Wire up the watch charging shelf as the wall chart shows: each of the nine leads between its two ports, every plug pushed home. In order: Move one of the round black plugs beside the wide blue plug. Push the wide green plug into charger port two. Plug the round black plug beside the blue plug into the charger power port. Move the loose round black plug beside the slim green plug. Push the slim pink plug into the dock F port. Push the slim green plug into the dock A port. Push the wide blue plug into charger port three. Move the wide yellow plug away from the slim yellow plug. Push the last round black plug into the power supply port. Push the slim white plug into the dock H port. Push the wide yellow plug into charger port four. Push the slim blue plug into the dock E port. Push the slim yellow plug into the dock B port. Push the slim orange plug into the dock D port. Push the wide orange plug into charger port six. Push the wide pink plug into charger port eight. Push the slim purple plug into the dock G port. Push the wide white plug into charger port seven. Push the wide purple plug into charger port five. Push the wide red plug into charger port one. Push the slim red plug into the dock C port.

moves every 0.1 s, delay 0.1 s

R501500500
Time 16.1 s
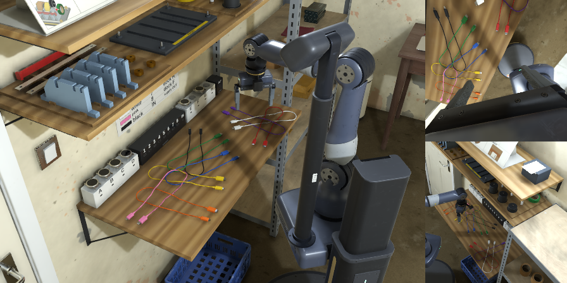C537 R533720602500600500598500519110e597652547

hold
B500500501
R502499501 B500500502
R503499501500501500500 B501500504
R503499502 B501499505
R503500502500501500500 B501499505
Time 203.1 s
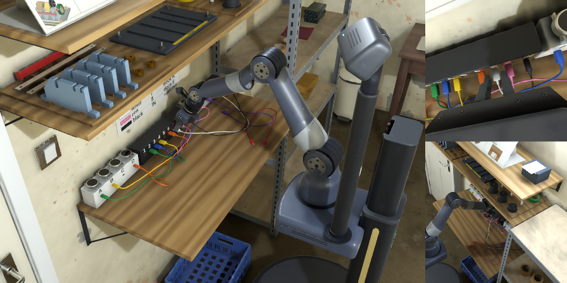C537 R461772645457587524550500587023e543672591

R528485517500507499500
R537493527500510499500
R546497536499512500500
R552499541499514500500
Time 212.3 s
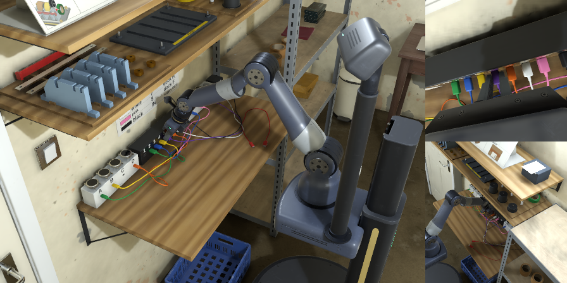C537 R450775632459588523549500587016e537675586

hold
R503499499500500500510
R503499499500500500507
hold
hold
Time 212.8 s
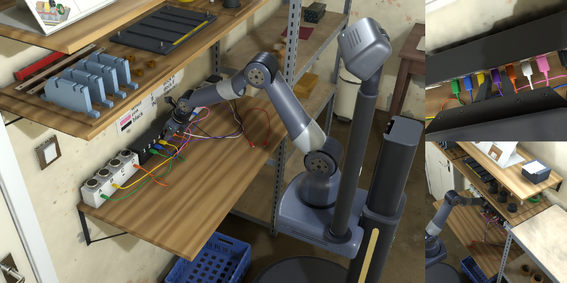C537 R451775631459588523549500587023e537674586

R501497499
R502492499
R505485498500499500500
R511478498500497500500
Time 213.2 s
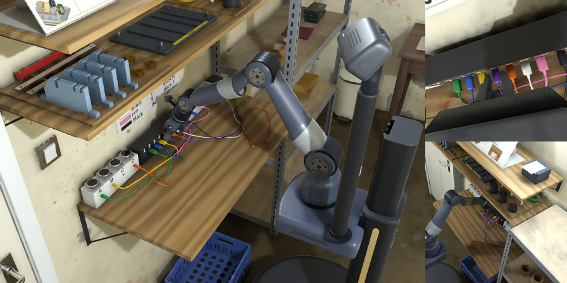C537 R451773631459588523549500587023e538674586

R518477498500494500510
R529482499500487500500
R540491500500480500500
R549497502500475500500
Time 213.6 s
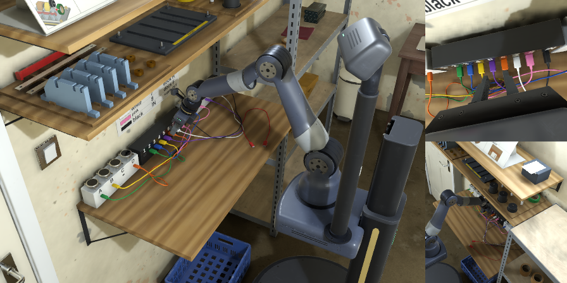C537 R460765630456588517535500593033e546668584

R554499502500471500500
R558500502500469500500
R561500502500467500500
R561500502500467499500
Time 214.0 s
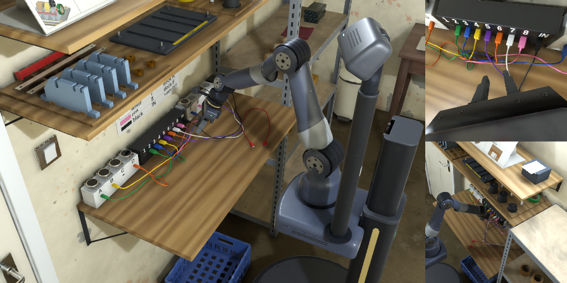C537 R484765631453588497494500600033e560662586

R560500502500468499500
R561500502500467499500
R561500502500467500500
R561500503500467499500
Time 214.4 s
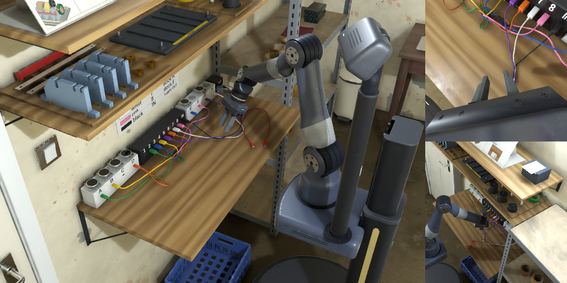C537 R510765632459588476448500586033e569660590

R562501503500468499500
R561501502500468499500
R558502502500469499500
R550507502501473498500
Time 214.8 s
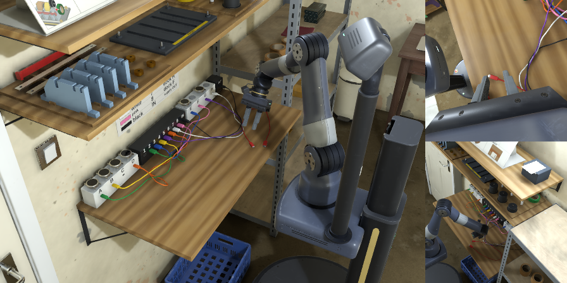C537 R535765632474588460415499553033e575660594

R539514502500480498500
R525523501500487498500
R513526501500493499500
R505521501
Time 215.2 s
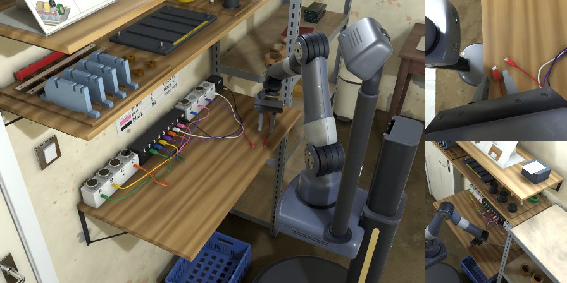C537 R549772633486588455404500529033e577662599

R502513501
hold
hold
hold
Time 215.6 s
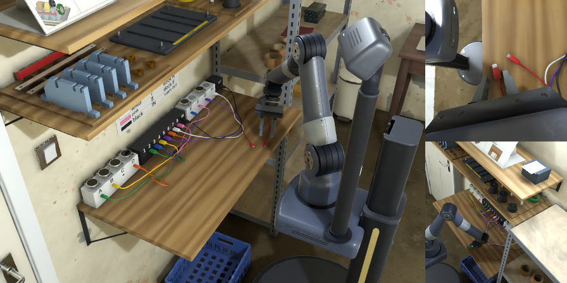C537 R550777633487588455404500528033e576664603

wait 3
R499500500
hold
hold
R500500499
hold
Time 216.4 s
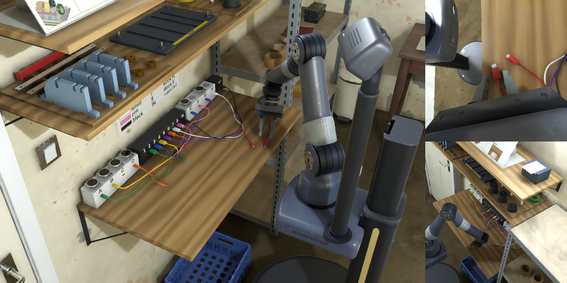C537 R550777633487588455404500528033e576664603

R500501499500499500500
R500504497
R500508495500499500500
R499513494500498500500
R499516495
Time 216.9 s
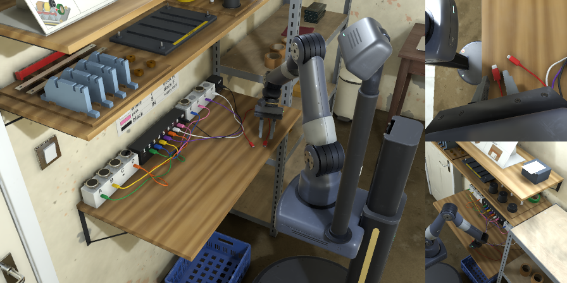C537 R550779632487588455404500527033e575665603

R500514497
R500508499501500500500
R500503500
R500503500500500500467
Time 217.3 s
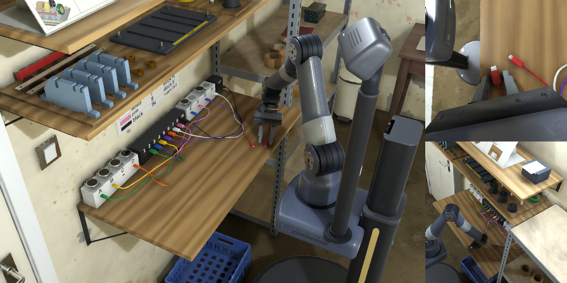C537 R550784631488588455403500526033e574666606

hold
hold
hold
hold
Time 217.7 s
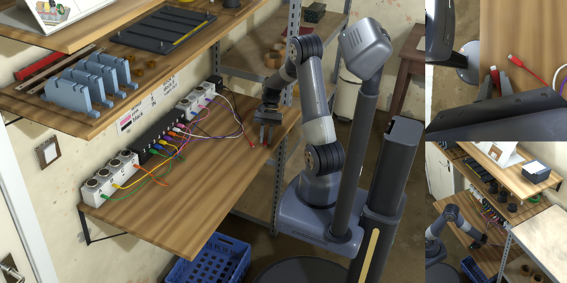C537 R550784631488588455403500526017e574667606

hold
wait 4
R501497499
R500489498
R497474498500501500500
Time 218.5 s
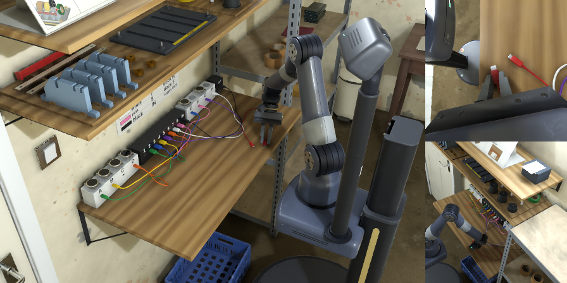C537 R550784631488588455403500526016e574666606

R493463497500504500500
R482463494500509500500
R471469491500514500500
R459480487500519500500
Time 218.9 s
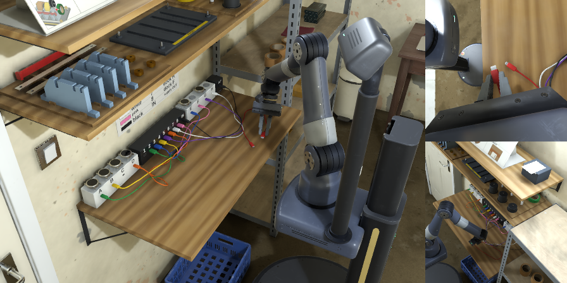C537 R546770630485589456405500532016e576661596

R451491485500523501500
R448497484499525501500
R447499484499526501500
R447500484500526501500
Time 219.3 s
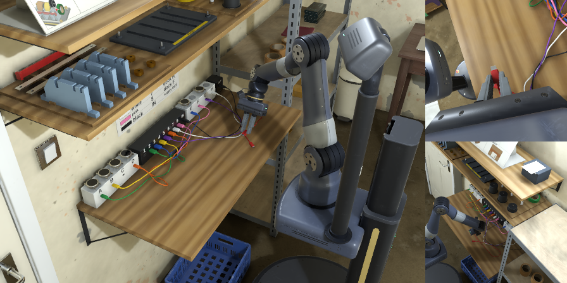C537 R526765624472589463420500561016e574659589

R447500484500526501500
R447500484500526501500
R447500484500526501500
R447500484500526501500
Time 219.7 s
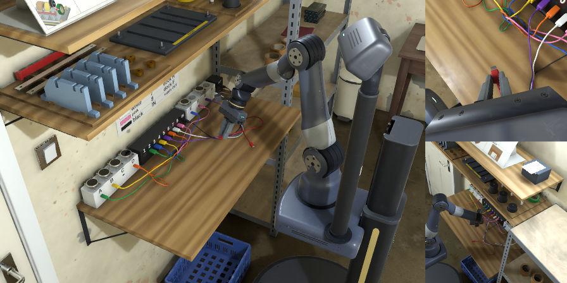C537 R503765617460589476449500586016e569658583

R447500485500526501500
R447499485500526501500
R447500485500526500500
R447500485501526500500
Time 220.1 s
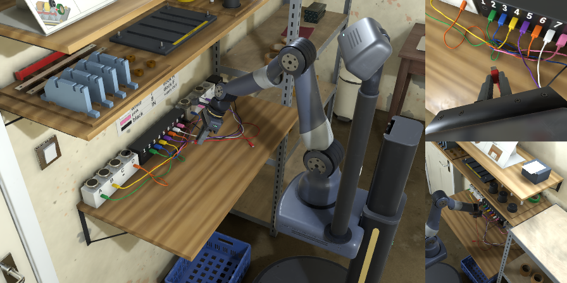C537 R479765610454588493485500599016e561659578

R447500485501526501500
R447499484500526501500
R449500485500526501500
R457502488500522501500
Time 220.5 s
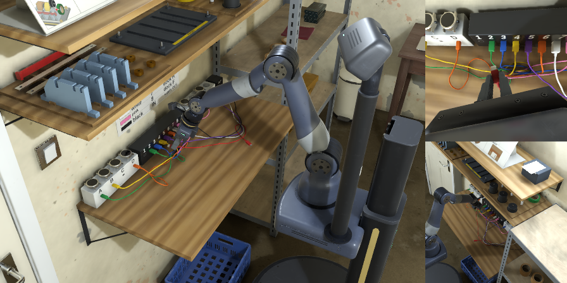C537 R456765604455588511523499597016e548664574

R466505490500517501500
R478513495500511501500
R487520498500506501500
R494519500500503500500
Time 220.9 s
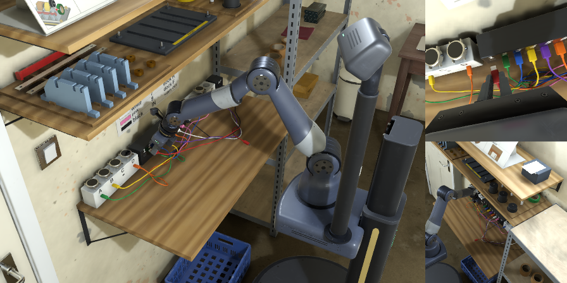C537 R440768599459588523547499588016e535672571

R497513501
R499507502
R500504502
R500501501
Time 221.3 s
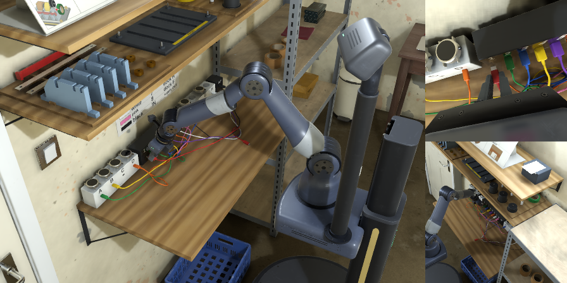C537 R438775600460588524550499587016e531675571

hold
hold
hold
hold
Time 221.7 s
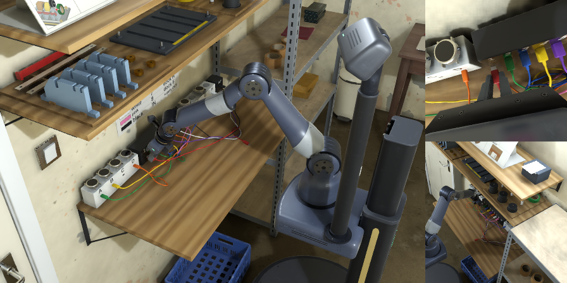C537 R438776600460588524550499587016e530676571

hold
R502499501
hold
hold
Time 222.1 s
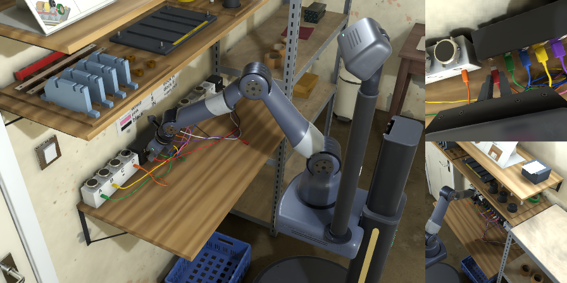C537 R438776600460588524550499587016e531676571

R502499500
hold
hold
hold
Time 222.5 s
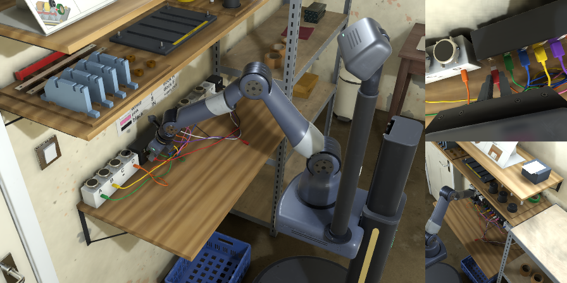C537 R438776600460588524550499587016e531675571

R500499502499500501500
R498498503
R497498503
R497499503
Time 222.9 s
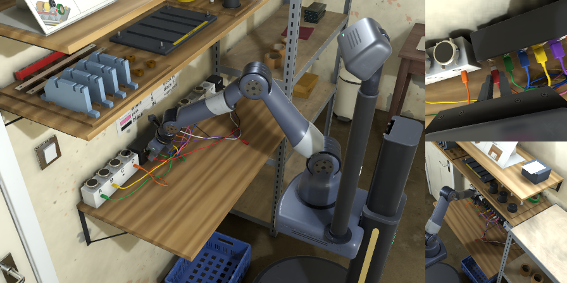C537 R438775601459588523550500587016e531676572

R496499503
R495499504
R494499504
R493499505
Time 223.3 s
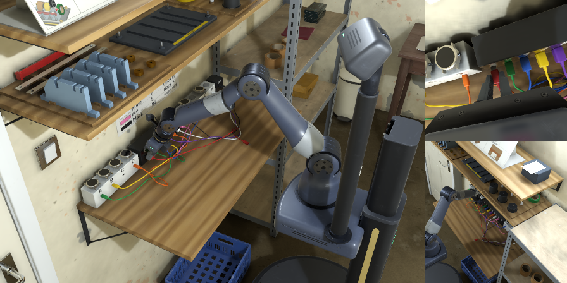C537 R435775602459588523550500587016e529677573

R491499506
R490499506
R491499505
R495499504
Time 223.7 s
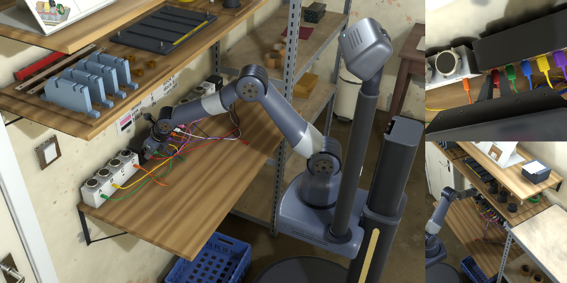C537 R434775603461589523550500587016e528679573

R499499501
R503499499
R504499498
hold
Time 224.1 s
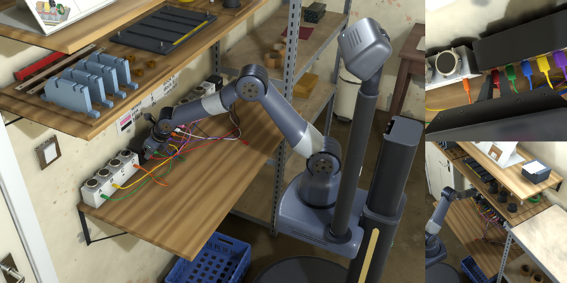C537 R434775603459588523550500587016e528678573

hold
R504498499499500500510
R504498499499500500507
R502498500
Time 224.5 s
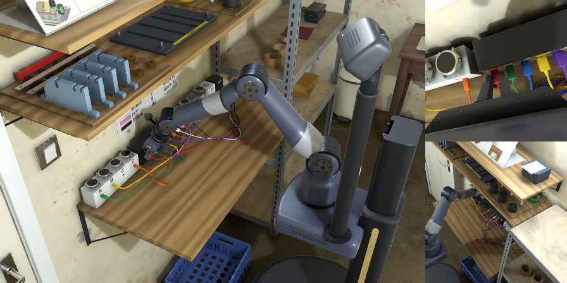C537 R434775603459588523550501587021e529678573

hold
R502497500
R503491499
R506483499500498500500
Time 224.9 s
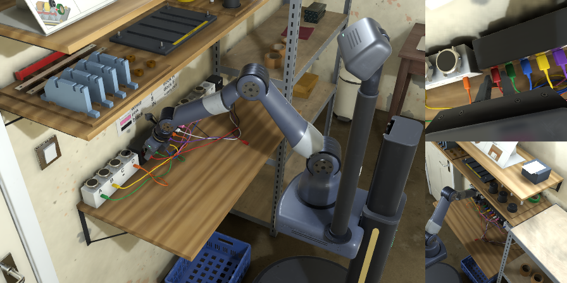C537 R435775602459588523550501587023e529677573

R511476499500496500500
R520477503500490500506
R530485508500480500500
R536493512500473500500
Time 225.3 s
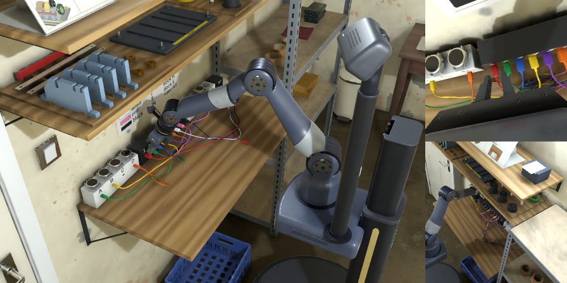C537 R439767602457588520543501590028e536672573

R538498514500471500500
R538500514500470500500
R540500514501468500500
R543499515501465500500
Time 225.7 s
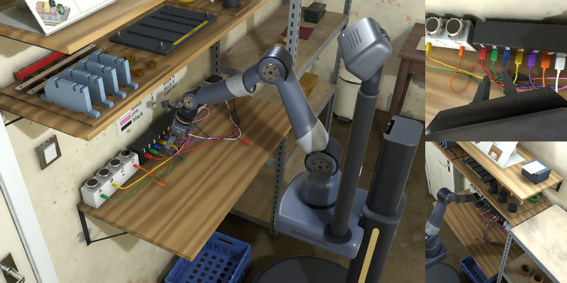C537 R455765608453588501503501600029e547666579

R546499516500463500500
R551500519500460500500
R556500521500456500500
R557500521501454500500
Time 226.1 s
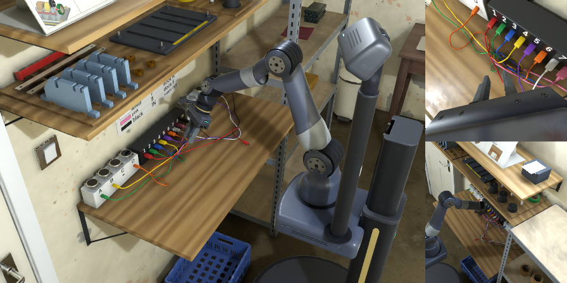C537 R475765615458588477451500587029e554664587

R558501521501453500500
R558501521501454499500
R560501522501454499500
R559501522501455499500
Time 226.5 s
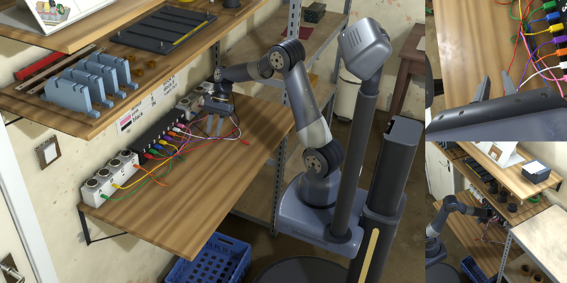C537 R499765624481588456407498537029e557667596

R557502521501456498500
R548506518501461498500
R539512515500468499500
R526520510500479499500
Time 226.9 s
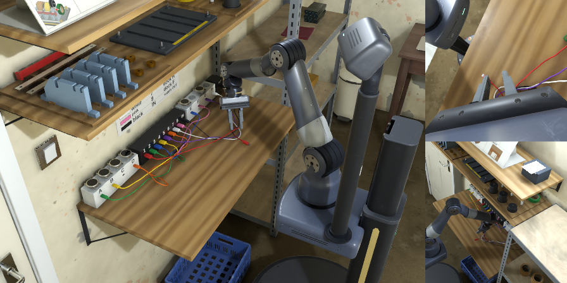C537 R522766632510588454403498476029e559669601

R514525505501489499500
R506522502
R502514501
R501507500
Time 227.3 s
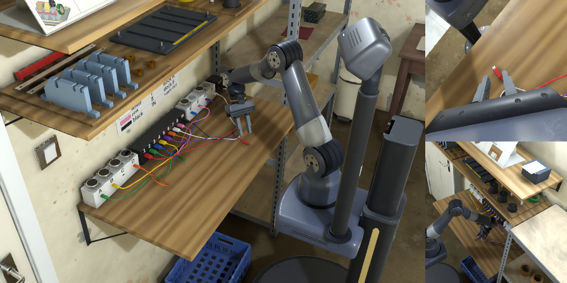C537 R529775635520588457410499456029e557672605

hold
hold
hold
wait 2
R499500499
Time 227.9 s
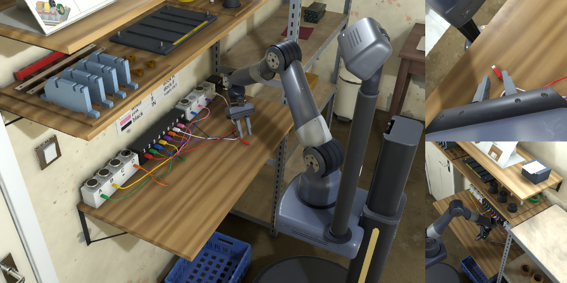C537 R530777635520588457410499456029e557672606

hold
hold
hold
R501503498500499500500
R501506495500499499500
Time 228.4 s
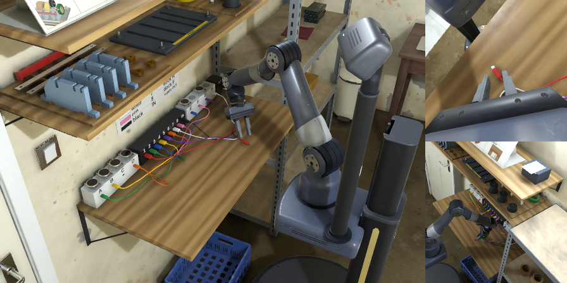C537 R529777635520588458410499456029e556672606

R501511494
R501515495
R501514497
R501508498
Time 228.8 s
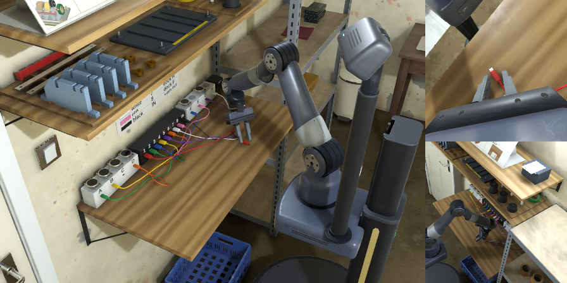C537 R529783633521588457410500456029e555674607

R501503499
hold
R501502499500499500471
hold
hold
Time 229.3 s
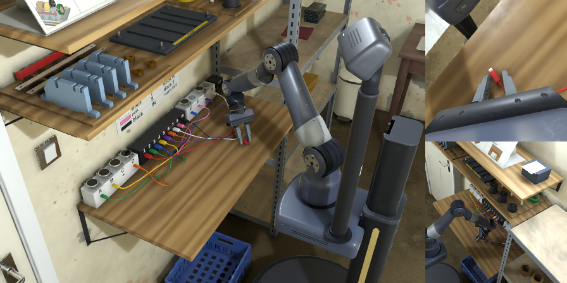C537 R529784633521588458411500455029e554674607

hold
hold
hold
hold
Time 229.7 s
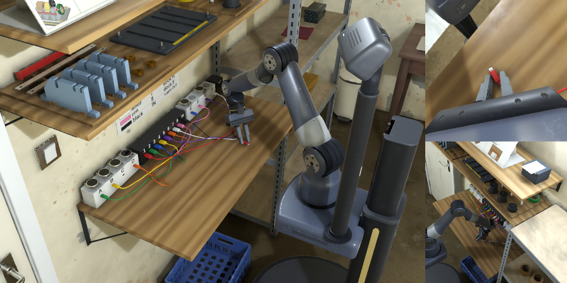C537 R529784632521588458411499455014e554674607

R501501500501500499500
hold
hold
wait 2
R502495499
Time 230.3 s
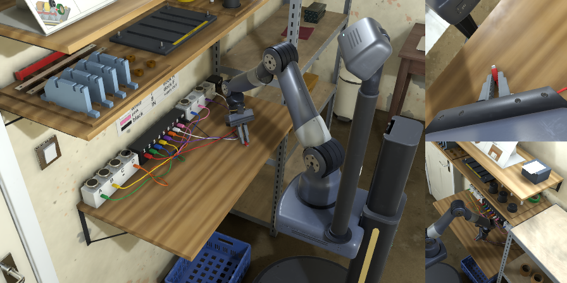C537 R529784632521588458411500455012e554674607

R503487498
R501474496500502500500
R498465493500506500500
R489464486500512500500
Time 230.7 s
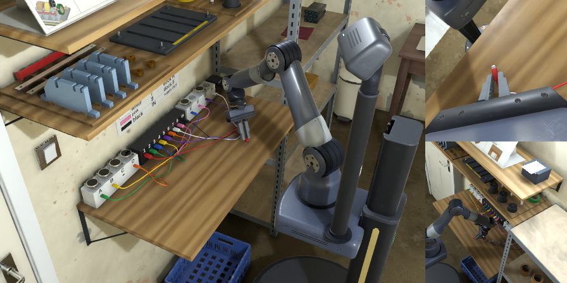C537 R529776631520588458410500457012e556672604

R480472478500519500500
R471483471499527500500
R464493467499532501500
R459498465500535501500
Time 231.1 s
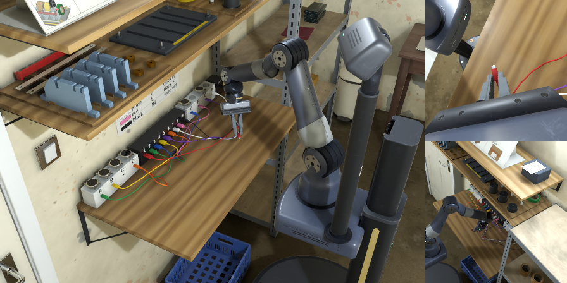C537 R519766621506588453401501488012e560666596

R458499465500535501500
R457499466500535501500
R454500466500536500500
R452500467500536500500
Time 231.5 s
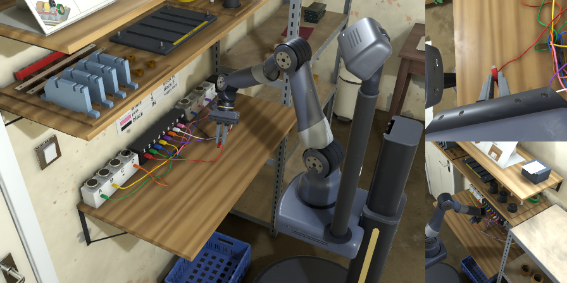C537 R501766607482589457408501539012e561662588

R450500469500536501500
R449500471500536501500
R446500471500536501500
R444499473500535501500
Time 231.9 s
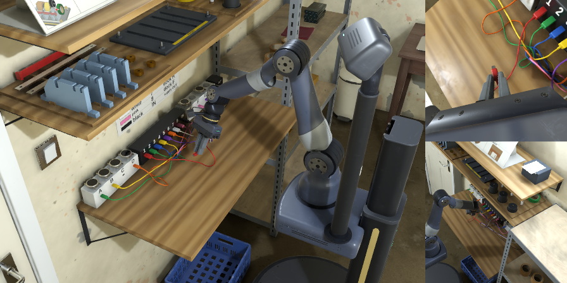C537 R479766594464589473441501581012e558660579

R444499475500534501500
R448500477500532501500
R450499479501530501500
R451499480501529501500
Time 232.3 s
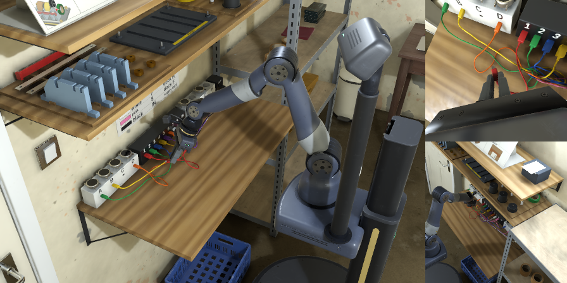C537 R456767584455589494487500599012e550663571

R451499480500528501500
R452500481500528501500
R453501482501527501500
R457503483501525501500
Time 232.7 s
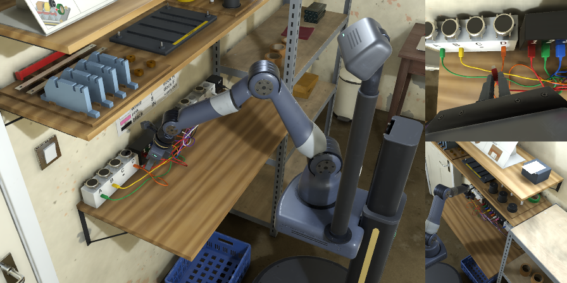C537 R435767575456589513528500596012e536670564

R469510488500518501500
R480517494500511501500
R490517499500505501500
R496513501
